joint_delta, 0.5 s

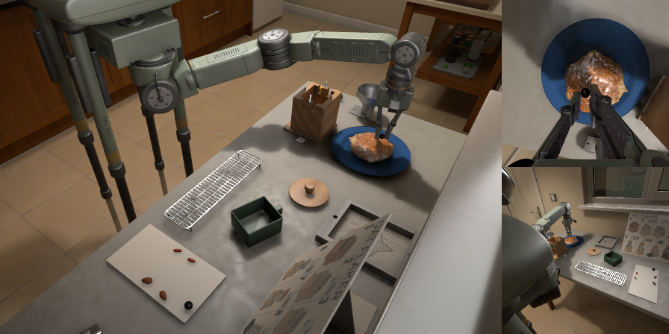R joints -65 103 85 52 82 102 75, 741 409 76, 0 -1 -100, -89 -46 0, 14. Torso joints 590. Base. Camera 1089 -464 711, -53 52 -67, 69 72 1

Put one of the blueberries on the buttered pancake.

R491484508517509478496515
